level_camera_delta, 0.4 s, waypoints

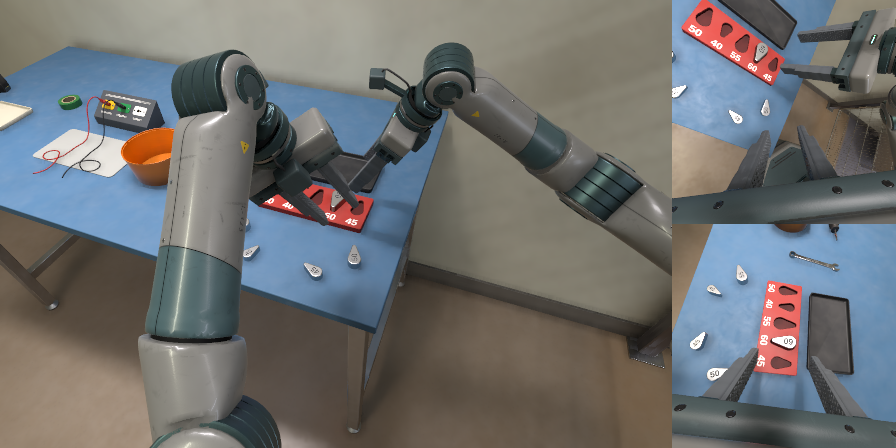R 47 489 605, -43 87 25, 38 -7 92, 80. L -7 411 422, 42 87 27, 85 -48 21, 43. Camera 618, -1 73 69, 100 2 0

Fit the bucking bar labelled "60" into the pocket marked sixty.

R510487495498502489500 L500500500
